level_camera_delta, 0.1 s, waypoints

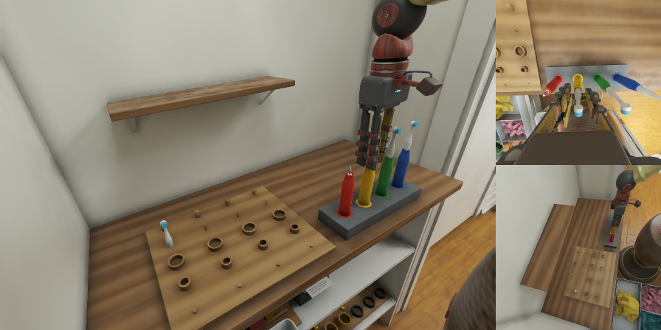R 270 262 495, 1 100 0, 86 -1 50, 31. Base. Camera 432, -3 47 88, 100 7 0

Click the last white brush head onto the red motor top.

R500493500500500501500 B500500500
